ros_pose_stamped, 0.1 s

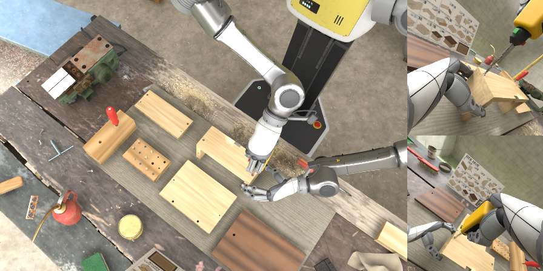R 615 114 1083, 3 1 -100, 100 10 3, 35, tips 14 24 133, 26 75 135, 8 76 135, -12 46 60. L 598 116 891, -2 -94 -33, -100 2 0, 85, tips 10 0 134, 25 -103 137, 7 -100 136, -10 -100 132. Base. Camera 999 182 2055, -33 -23 -92, -61 79 2
right_pose: {position: {x: 0.6154, y: 0.1142, z: 1.0830}, orientation: {x: 0.672, y: 0.740, z: 0.014, w: 0.004}}
right_gripper: {position: 0.0351}
right_thumb: {thumb_x: 0.0143, thumb_y: 0.0241, thumb_z: 0.1334}
right_index: {index_x: 0.0263, index_y: 0.0750, index_z: 0.1354}
right_middle: {middle_x: 0.0080, middle_y: 0.0759, middle_z: 0.1348}
right_ring: {ring_x: -0.0116, ring_y: 0.0464, ring_z: 0.0604}
left_pose: {position: {x: 0.5982, y: 0.1165, z: 0.8913}, orientation: {x: 0.571, y: -0.583, z: 0.404, w: 0.414}}
left_gripper: {position: 0.0854}
left_thumb: {thumb_x: 0.0103, thumb_y: 0.0000, thumb_z: 0.1341}
left_index: {index_x: 0.0253, index_y: -0.1032, index_z: 0.1374}
left_middle: {middle_x: 0.0071, middle_y: -0.1000, middle_z: 0.1361}
left_ring: {ring_x: -0.0102, ring_y: -0.1002, ring_z: 0.1317}
base: {forward: 0.0000, left: 0.0000, turn_left: 0.000}

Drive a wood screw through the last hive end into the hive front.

right_pose: {position: {x: 0.6146, y: 0.1125, z: 1.0691}, orientation: {x: 0.675, y: 0.738, z: 0.011, w: 0.004}}
right_gripper: {position: 0.0204}
right_thumb: {thumb_x: 0.0193, thumb_y: 0.0683, thumb_z: 0.1155}
right_index: {index_x: 0.0226, index_y: 0.0507, index_z: 0.1276}
right_middle: {middle_x: 0.0061, middle_y: 0.0538, middle_z: 0.1260}
right_ring: {ring_x: -0.0111, ring_y: 0.0462, ring_z: 0.0605}
left_pose: {position: {x: 0.5983, y: 0.1164, z: 0.8915}, orientation: {x: 0.571, y: -0.583, z: 0.405, w: 0.413}}
left_gripper: {position: 0.0704}
left_thumb: {thumb_x: 0.0013, thumb_y: -0.0485, thumb_z: 0.1281}
left_index: {index_x: 0.0250, index_y: -0.0872, index_z: 0.1394}
left_middle: {middle_x: 0.0065, middle_y: -0.0819, middle_z: 0.1347}
left_ring: {ring_x: -0.0094, ring_y: -0.0910, ring_z: 0.1325}
